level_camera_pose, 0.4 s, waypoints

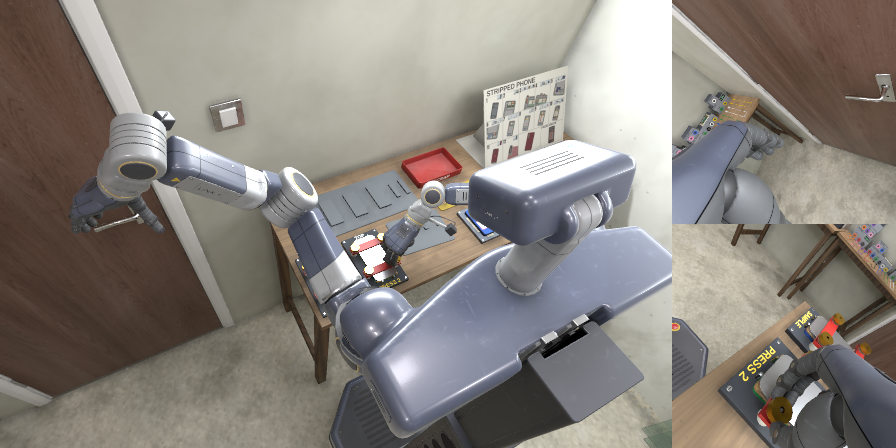R 228 1008 628, 0 100 0, -75 0 -66, 18, tips 11 30 123, 24 62 124, 6 64 124, -10 40 59, -21 40 54. L -347 552 408, 0 100 0, 98 0 -18, 96, tips 15 12 123, 21 -106 124, 4 -106 125, -13 -107 122, -28 -104 102. Base. Camera 1919, 3 80 60, 100 -4 0
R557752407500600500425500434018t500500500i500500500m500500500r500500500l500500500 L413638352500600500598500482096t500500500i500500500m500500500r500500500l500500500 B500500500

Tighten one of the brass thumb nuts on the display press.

R557752407500600500400500492003t511529488i498487495m499487495r500501498l500501498
